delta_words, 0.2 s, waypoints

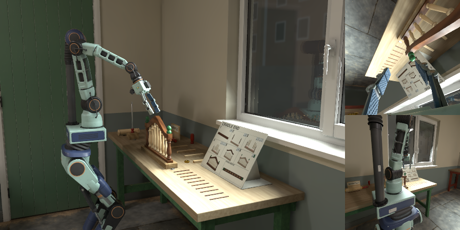R -110 248 1839, 47 86 -19, 37 0 93, 75. Base. Camera 592, 0 15 99, 100 0 0

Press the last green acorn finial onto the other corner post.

done
